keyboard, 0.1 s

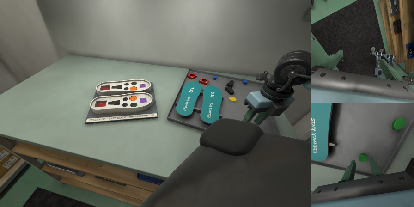R 344 374 298, 0 100 -1, 99 1 11, 39. L -515 104 -225, 0 100 0, 75 0 66, 110. Base. Head -41 44. Camera 424, 0 69 72, 100 0 0

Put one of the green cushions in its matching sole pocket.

R> d1 f3 s1
